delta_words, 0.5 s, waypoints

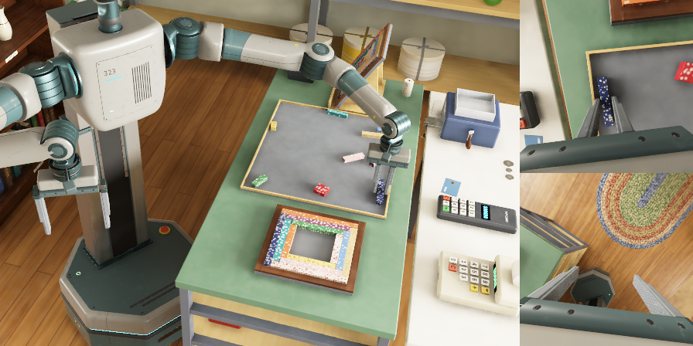R -397 1070 1054, -1 100 0, -98 0 -20, 128. L 456 1314 1503, 0 100 0, -98 0 21, 26. Base. Camera 1341, 3 64 77, 100 -4 0

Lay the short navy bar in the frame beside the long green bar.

R right 0 tipaway 0 L down 2 close 26 B500500500
